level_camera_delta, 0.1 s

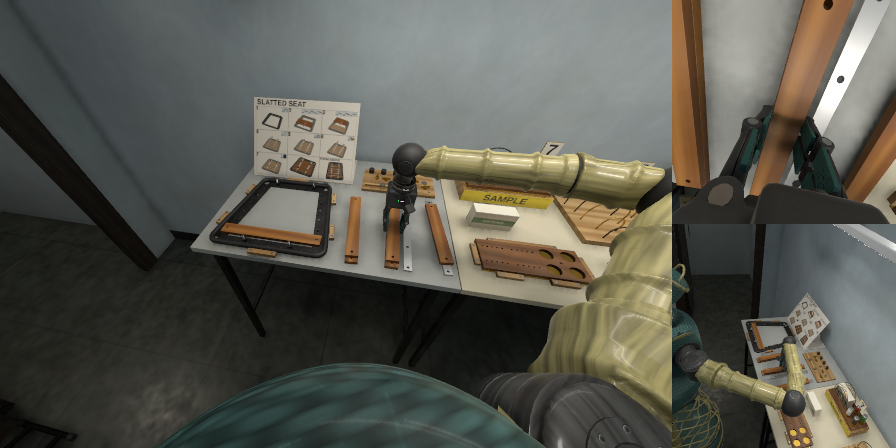R 188 561 562, 0 100 0, 98 0 -18, 38. Base. Head -18 45. Camera 592, 0 71 71, 100 0 0

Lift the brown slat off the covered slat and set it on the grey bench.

R500489500500500500490 B500500500 E501500
